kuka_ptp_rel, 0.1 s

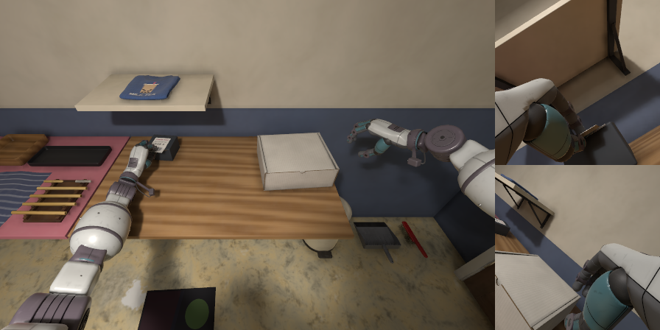R joints 53 61 -39 87 106 -30 -43, 807 -404 998, 41 29 -87, 72 48 50, 41, tips 21 27 153, 30 89 155, 6 89 155. L joints 43 23 -8 54 -8 23 32, 943 425 862, 89 -7 -44, -44 5 -90, 0, tips 21 -50 152, 29 -67 154, 6 -67 155. Torso joints 524. Base. Head 0 43. Camera 165 0 1504, 73 0 -68, 0 -100 0

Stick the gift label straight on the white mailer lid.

R: GRIP(41.2)
L: PTP_REL {A1 -0.15, A2 0.17, A3 -0.02, A4 0.44, A5 0.05, A6 -0.26, A7 0.14}
L: GRIP(0.2)
